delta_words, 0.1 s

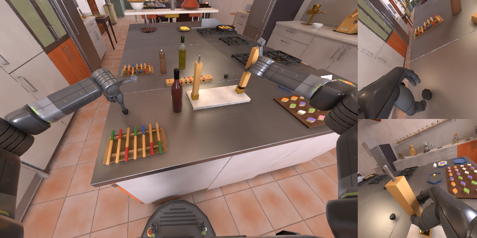R 405 314 667, -16 57 80, 97 -3 22, 24, tips 15 28 124, 23 67 125, 6 67 125, -10 43 56, -22 42 51. L -307 425 490, 0 100 0, 53 0 -85, 46, tips 15 -16 124, 24 -77 125, 6 -77 125, -10 -40 66, -22 -39 60. Base. Head -2 45. Camera 494, 0 74 67, 100 0 0

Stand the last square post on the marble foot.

R near 2 cw 1 tipleft 1 close 15t503524492i499488496m499488495r500500500l500500500 L right 0 open 1r500500500l500500500 B500500500
